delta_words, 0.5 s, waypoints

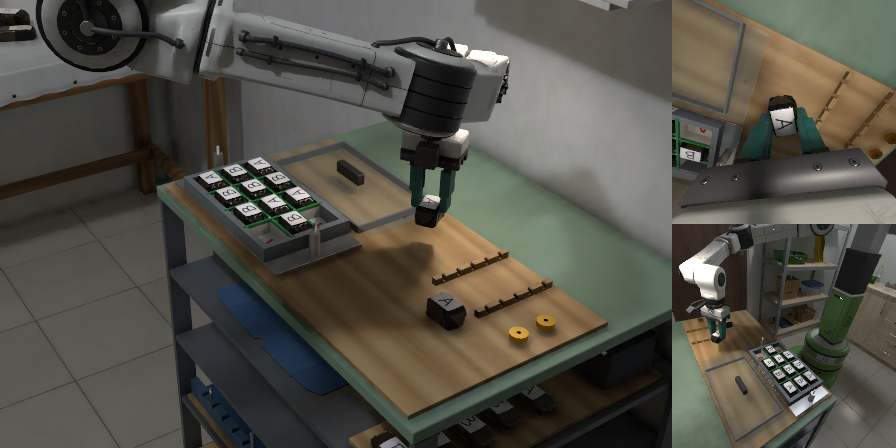R 159 771 1351, 0 100 0, 92 0 -40, 36. Base. Camera 871, 0 52 86, 100 -1 0

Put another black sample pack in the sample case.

R left 45 up 10 away 12 cw 34 close 2
